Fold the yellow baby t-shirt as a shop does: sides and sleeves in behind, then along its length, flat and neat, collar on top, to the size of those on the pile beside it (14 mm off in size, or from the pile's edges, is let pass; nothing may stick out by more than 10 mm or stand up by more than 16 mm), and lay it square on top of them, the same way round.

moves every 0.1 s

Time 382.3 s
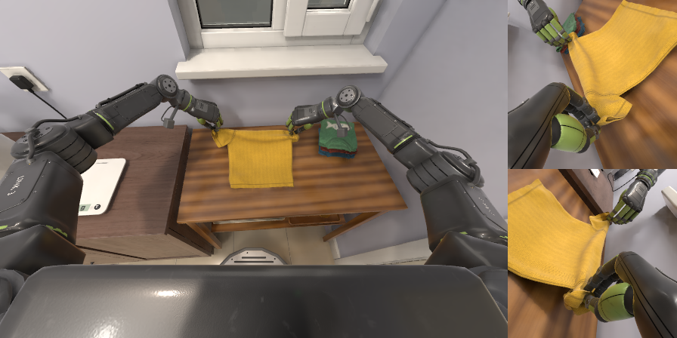C558 R542624369487596526401486502000t516543623i521557625m504554624r488551622l473553609e602578290 L462624373500597526400499503000t515456622i521443626m504448624r488449622l473447609e406566298 E500557

R500500510502500500500 L500501509502500500500
R501500508 L500500508502500500500
R500499504501500500500 L500500504
L500499501
hold
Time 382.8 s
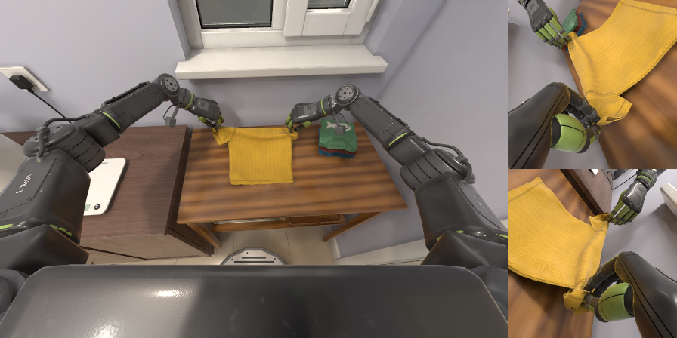C558 R542624373487595528401486502000t516543623i521557625m504554624r488551622l473553609e599578292 L462625377500596528400499503000t515456622i521443626m504448624r488449622l473447609e409567299 E500557

hold
hold
hold
R500502498 L500502497
R500505497499500500500 L500505496499500500500
R500506496498500500500 L500506496498500500500
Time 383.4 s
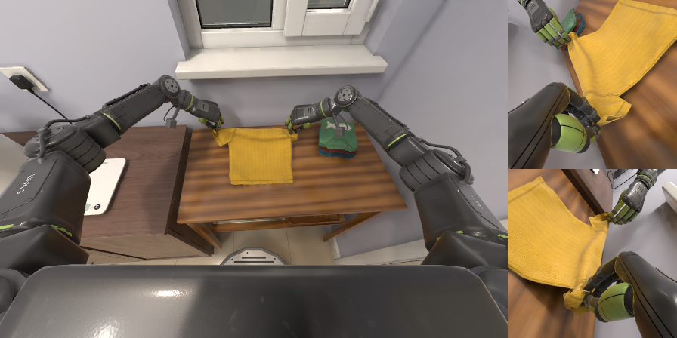C558 R542626372487595527401486502000t516543623i521557625m504554624r488551622l473553609e599579292 L462627376500596527400499503000t515456622i521443626m504448624r488449622l473447609e409567299 E500557

R499506495498500500500 L500506495498500500500
R498506494498500500500 L500507493498501501500
R498506493498500500500 L499507492497502501500
R498505492497500500500 L500506492497503500500
R498505491497500500500e501499500 L499505491497504501500
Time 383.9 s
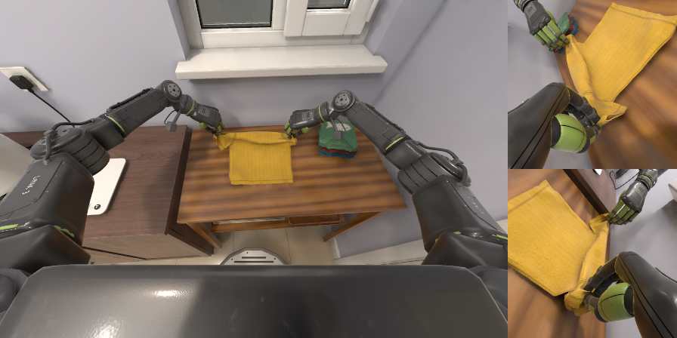C558 R542629369487597523401486503000t516543623i521557625m504554624r488551622l473553609e598580292 L462631373500597523400499506000t515456622i521443626m504448624r488449622l473447609e410569299 E500557

R497505490497500500500 L498505489497505501500
R497504489497500500500 L498505489497505501500
R496504489497500500500 L498505489497504501500
R496505489496500500500 L498505489496504501500
R496505489496500500500 L497505488496505501500
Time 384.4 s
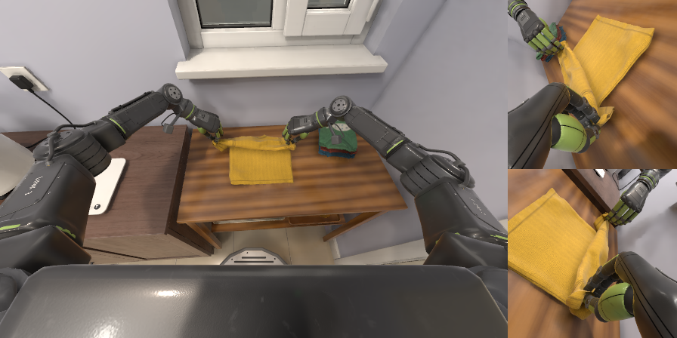C558 R540633363487598516401487504000t516543623i521557625m504554624r488551622l473553609e600581290 L461634367500599516401497515000t515456622i521443626m504448624r488449622l473447609e410570299 E500557

R496504489496500500500 L497505488496505501500
R496504490497500500500 L497505489496504500500
R496505491497500500500 L497504490497504500500
R496505491496500500500 L497504491497504501500
R495504492496500500500 L497505491496504501500
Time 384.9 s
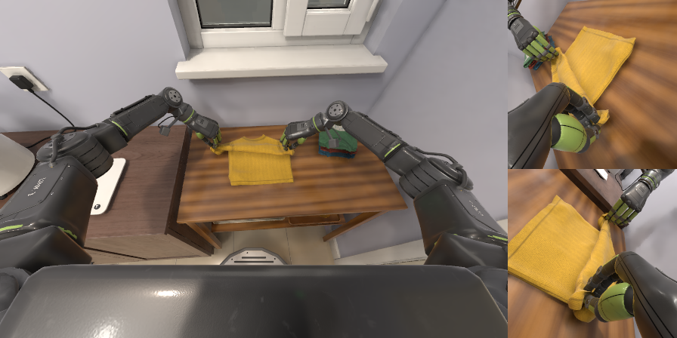C558 R537636358487599509401487505000t516543623i521557625m504554624r488551622l473553609e600582290 L459637362500600509403498524000t515456622i521443626m504448624r488449622l473447609e411572299 E500557

R495504493496500500500 L498505492495504500500
R496504494495500500500 L498505493495504500500
R497504495495500500500 L497505494495504500500
R497503496496500500500 L497504495496503500500
L499501496498502500500
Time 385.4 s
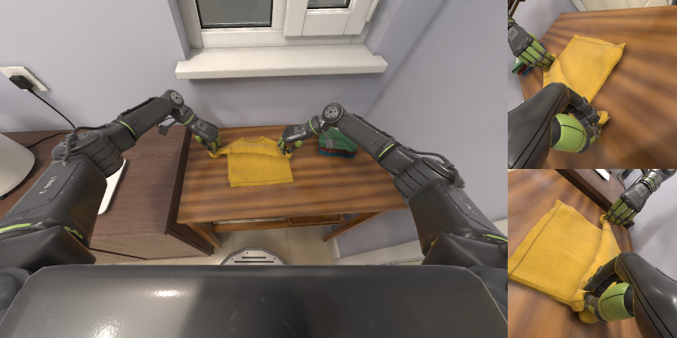C558 R536639356487599501401487506000t516543623i521557625m504554624r488551622l473553609e597583291 L458640359500600501405500530000t515456622i521443626m504448624r488449622l473447609e415573300 E500557

hold
hold
hold
R500501499 L500500499
R500502499t500504498i500495498m500501500r500503500l499503500 L500501500t501497499i500506498m500498500r499498500l500498500
Rt500490501i500506500m500510501r500511500l499508500 Lt500511502i500495500m500490501r499489500l499488501
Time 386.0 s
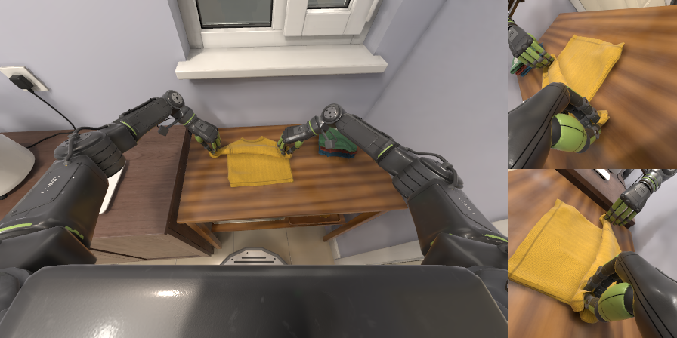C558 R535639356487599501401487506000t516543623i521557625m504554624r488551622l473553609e597583291 L458641359500600501405500531000t515456622i521443626m504447624r488449622l473447609e416573301 E500557

Rt499482502i500512500m500515501r500515500l500516500 Lt500519502i500488500m500485501r500485500l499485500
Rt500481502i500513500m500513501l500512500 Lt500520502i500487500m500485501l500489500
Rt500489501i500508500r500510500l500508500 Lt500511501i500492500r500490500l501492499
Rl500506500 Lr500494500l501494500
hold
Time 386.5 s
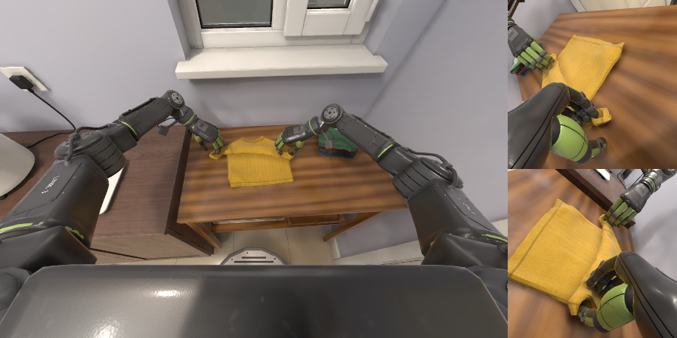C558 R535639356487599501401487506031t515524625i521570625m504570625r488570622l472571610e597583291 L458641359500600501405500531031t515476625i521430626m504430625r487430622l473428609e416573301 E500557

hold
R500498499t500498500i500502500m500502500r500502500l500503500 L500498498t500502500i500498500m500498500r500498500l500498500
R500491499 L500491498l500498500
R500483499500501499500 L500484499t500503500i500498500m500498500r500497500l500497500e497490502
R499480498500503497500 L501481500500499500500
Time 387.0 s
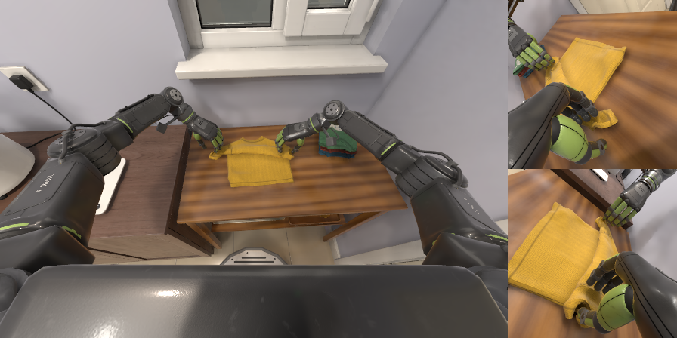C558 R535635356489599501401489507035t515522625i521572625m504572625r488572622l472574610e598582291 L458637359500600501405500530036t515479625i521428626m504428625r487427622l473425609e414571301 E500557

R498481497499505495500 L502482501500497500500t500503500i500498500m500498500r500498500l500498500
R498481496499507494500 L504483501500496500500
R497482496499508494500 L506483502500496500500t500503500i500497500m500496500r500497500l500497500
R496487494499510495500 L507487503501496500500m500497500
R495493493500512497500e508492498 L508491504501496500500t500504500i500495500m500496500r500495500l500495500
